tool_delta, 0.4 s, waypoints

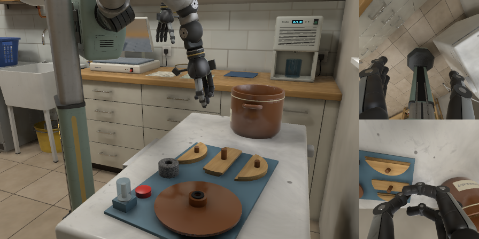R 87 257 952, 22 97 -7, 30 0 95, 32, tips 0 -25 145, 23 -18 118, 0 25 147, -23 -18 118. L -68 90 1562, 0 100 0, 44 0 -90, 126, tips 0 76 145, 23 -74 147, 0 -74 147, -23 -74 147. Base. Camera 1269, 0 32 95, 100 0 0

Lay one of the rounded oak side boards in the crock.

R518381568509491529499t500500500i500500500m500500500r500500500 L501499500500500500500 B500500500
